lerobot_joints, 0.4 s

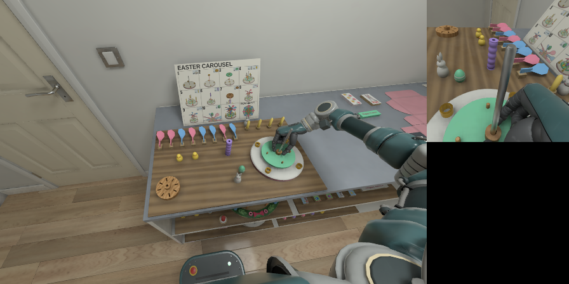R joints 64 67 -83 66 135 -75 -61, 473 -353 64, -39 27 -88, 57 82 0, 14, tips 17 25 124, 15 63 125, 7 45 62, -10 43 56, -22 42 51. Torso joints 755. Base. Camera 128 -17 620, 61 -9 -79, -15 -99 0
{"j1.pos": 63.9, "j2.pos": 66.8, "j3.pos": -83.1, "j4.pos": 66.2, "j5.pos": 134.6, "j6.pos": -75.0, "j7.pos": -61.3, "grip.pos": 14, "thumb_x.pos": 17.2, "thumb_y.pos": 25.2, "thumb_z.pos": 124.5, "index_x.pos": 15.2, "index_y.pos": 63.0, "index_z.pos": 125.5, "middle_x.pos": 6.7, "middle_y.pos": 45.0, "middle_z.pos": 62.3, "ring_x.pos": -9.8, "ring_y.pos": 43.2, "ring_z.pos": 55.6, "little_x.pos": -22.2, "little_y.pos": 41.9, "little_z.pos": 50.9, "t1.pos": 755.0, "forward.pos": 0.0, "left.pos": 0.0, "turn_left.pos": 0.0}

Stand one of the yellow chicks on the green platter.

{"j1.pos": 63.9, "j2.pos": 67.0, "j3.pos": -83.1, "j4.pos": 66.4, "j5.pos": 134.6, "j6.pos": -75.0, "j7.pos": -61.3, "grip.pos": 21, "thumb_x.pos": 15.2, "thumb_y.pos": 22.9, "thumb_z.pos": 124.5, "index_x.pos": 15.4, "index_y.pos": 69.3, "index_z.pos": 125.5, "middle_x.pos": 6.7, "middle_y.pos": 45.0, "middle_z.pos": 69.8, "ring_x.pos": -9.7, "ring_y.pos": 41.3, "ring_z.pos": 60.7, "little_x.pos": -21.4, "little_y.pos": 38.3, "little_z.pos": 56.1, "t1.pos": 755.0, "forward.pos": -0.1, "left.pos": -0.1, "turn_left.pos": 0.0}
